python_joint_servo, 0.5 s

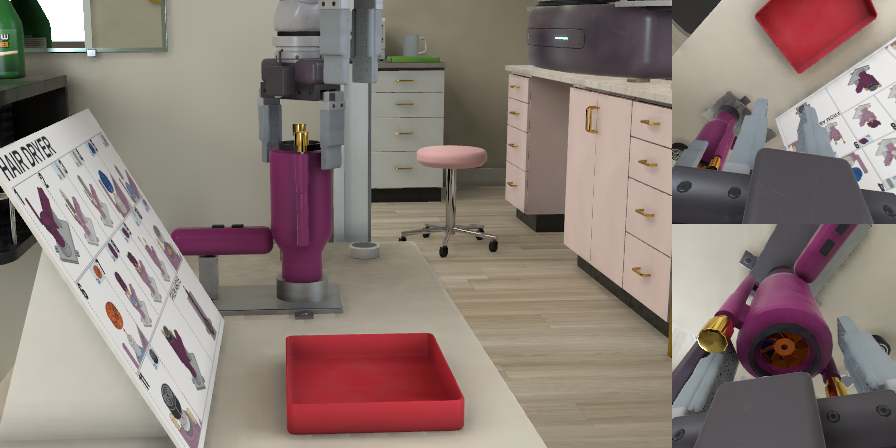R joints -23 44 21 85 0 30 -22, 462 -15 194, 0 0 -100, 71 -71 0, 94. L joints 7 11 33 99 0 36 124, 418 233 312, 1 0 -100, 76 65 1, 30. Torso joints 823. Base. Camera 499 1253 361, -6 -98 -20, -100 7 0
right.servo_j([-0.408, 0.769, 0.371, 1.475, 0.004, 0.521, -0.382])
right.gripper.move(0.094)
left.servo_j([0.120, 0.197, 0.569, 1.733, -0.007, 0.635, 2.161])
left.gripper.move(0.030)
torso.move(0.823)
base.move(0.000, 0.000, 0.000)

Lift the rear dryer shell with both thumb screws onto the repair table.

right.servo_j([-0.408, 0.770, 0.372, 1.475, 0.003, 0.517, -0.382])
right.gripper.move(0.073)
